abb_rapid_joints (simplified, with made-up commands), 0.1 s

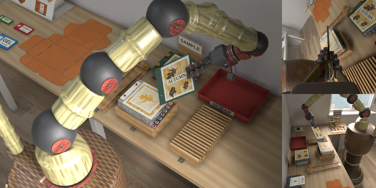R joints 25 50 3 79 32 89 -91, 602 -107 1069, -28 71 -65, 69 -32 -65, 3. Torso joints 319. Base. Camera -253 -620 2075, 49 45 -75, 61 -79 -8
MoveAbsJ [25.1,50.0,2.7,79.0,31.5,88.9,-91.3], v10, fine, tool0;
g_MoveTo 3.2;
Set_torso [319.3];
Set_base [0.0,0.0,0.0];

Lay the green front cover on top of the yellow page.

MoveAbsJ [26.4,51.3,4.4,80.7,35.7,90.1,-88.5], v150, fine, tool0;
g_MoveTo 0.0;
